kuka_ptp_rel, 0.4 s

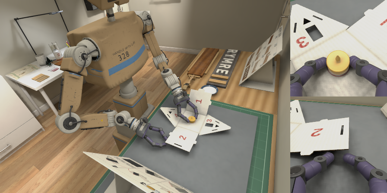R joints 10 48 -72 111 52 -31 124, 426 -277 872, 92 9 -38, 9 -100 0, 14, tips 0 -16 146, 0 15 147. L joints 24 -6 -51 77 5 -44 107, 490 -83 871, 67 -46 -59, -57 -82 0, 32, tips 0 24 146, 0 -25 146. Torso joints 552. Base. Camera 677 -685 1529, -49 62 -61, 84 52 -14

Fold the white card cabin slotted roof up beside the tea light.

R: PTP_REL {A1 1.57, A2 -0.94, A3 0.74, A4 -1.78, A5 -2.32, A6 -0.67, A7 1.49}
R: GRIP(13.9)
L: PTP_REL {A1 -0.05, A2 -0.02, A3 0.06, A4 -0.57, A5 -0.04, A6 0.58, A7 -0.02}
L: GRIP(17.6)
